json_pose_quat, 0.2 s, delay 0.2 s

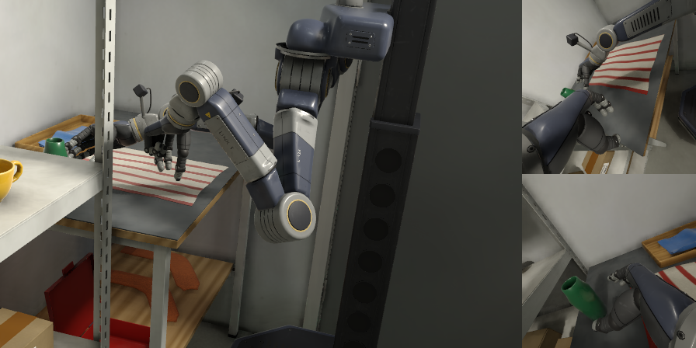R 578 242 90, 30 81 -49, 94 -35 0, 85, tips 15 -3 124, 20 96 127, 4 100 125, -13 99 121, -28 98 105. L 313 334 134, 0 0 -100, -76 65 0, 43, tips 14 -18 124, 24 -76 126, 6 -76 125, -10 -40 66, -21 -39 60. Base. Camera -117 1441 569, 20 -92 -34, -96 -25 10
{"right": {"position": [0.578, 0.242, 0.090], "rotation": [0.287, -0.710, -0.494, -0.413], "gripper": 0.085, "thumb": [0.015, -0.003, 0.124], "index": [0.020, 0.096, 0.127], "middle": [0.004, 0.100, 0.125], "ring": [-0.013, 0.099, 0.121], "little": [-0.028, 0.098, 0.105]}, "left": {"position": [0.313, 0.334, 0.134], "rotation": [0.002, -0.419, 0.908, -0.001], "gripper": 0.043, "thumb": [0.014, -0.018, 0.124], "index": [0.024, -0.076, 0.126], "middle": [0.006, -0.076, 0.125], "ring": [-0.010, -0.040, 0.066], "little": [-0.021, -0.039, 0.060]}, "base": [0.000, 0.000, 0.000]}

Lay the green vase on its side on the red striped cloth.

{"right": {"position": [0.592, 0.279, 0.078], "rotation": [0.285, -0.712, -0.491, -0.414], "gripper": 0.074, "thumb": [0.015, 0.010, 0.125], "index": [0.021, 0.095, 0.126], "middle": [0.004, 0.092, 0.125], "ring": [-0.013, 0.094, 0.121], "little": [-0.028, 0.095, 0.107]}, "left": {"gripper": 0.044, "thumb": [0.015, -0.018, 0.124], "little": [-0.021, -0.039, 0.059]}}
